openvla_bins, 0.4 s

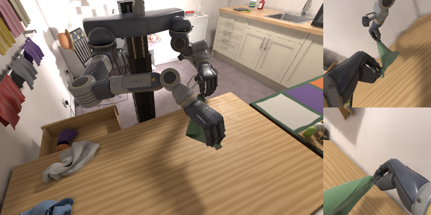R 172 99 494, 30 87 38, 61 14 -78, 0, tips 16 43 122, 20 56 125, 4 55 124, -13 52 122, -28 54 109. L 193 -62 704, 6 94 32, -6 -32 94, 0, tips 16 -42 123, 21 -55 125, 4 -54 124, -13 -51 122, -28 -53 109. Base. Camera 1449, -3 -74 -67

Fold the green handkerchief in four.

117 96 119 109 141 115 0 128 128 128 128 128 128 128 128 128 128 128 128 128 128 128 124 169 126 115 129 127 0 128 128 128 128 128 128 128 128 128 128 128 128 128 128 128 128 128 128
